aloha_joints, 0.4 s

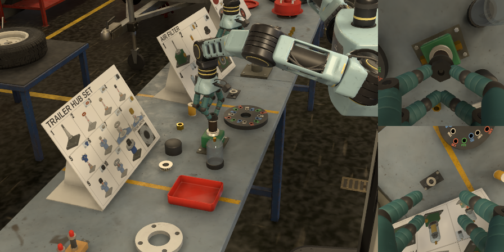R joints 129 71 -122 101 102 -93 -19, 453 -378 219, 0 0 -100, 69 72 0, 46, tips 19 -31 131, 19 31 131, -19 31 131, -19 -31 131. L joints 111 -2 -125 70 -56 68 112, 505 -28 123, 0 0 -100, 59 81 0, 17, tips 19 17 130, 19 -17 131, -19 -5 126, -19 5 126. Torso joints 724. Base. Camera 340 1418 904, 14 -86 -50, -99 -14 -4
[1.941, -0.030, -2.173, 1.221, -0.971, 1.181, 1.956, 0.16, 0.019, 0.017, 0.130, 0.019, -0.017, 0.131, -0.019, -0.005, 0.126, -0.019, 0.005, 0.126, 2.248, 1.247, -2.127, 1.771, 1.778, -1.618, -0.332, 0.41, 0.019, -0.031, 0.131, 0.019, 0.031, 0.131, -0.019, 0.031, 0.131, -0.019, -0.031, 0.131, 0.724, 0.000, 0.000, 0.000]

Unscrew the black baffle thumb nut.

[2.010, -0.047, -2.289, 1.242, -0.838, 1.113, 2.662, 0.03, 0.019, 0.005, 0.126, 0.019, 0.003, 0.123, -0.019, 0.006, 0.120, -0.019, -0.006, 0.120, 2.246, 1.247, -2.128, 1.769, 1.778, -1.616, -0.334, 0.41, 0.019, -0.032, 0.131, 0.019, 0.031, 0.131, -0.019, 0.031, 0.131, -0.019, -0.031, 0.131, 0.725, 0.000, 0.000, 0.000]
